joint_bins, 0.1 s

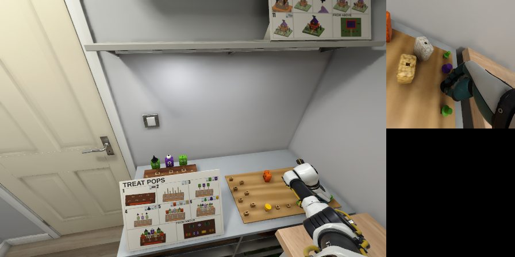R joints 10 51 42 15 -74 103, 212 -769 44, 0 0 -100, -61 -79 0, 9, tips 15 32 124, 23 56 126, 6 57 125, -10 41 61, -21 40 56. Torso joints 456. Base. Head -23 33. Camera 72 -42 759, 77 -33 -54, -40 -92 0

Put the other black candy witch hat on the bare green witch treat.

128 128 128 128 128 128 0 128 128 128 128 128 128 128 128 128 128 128 128 128 128 128 128 128 128 128 128 128
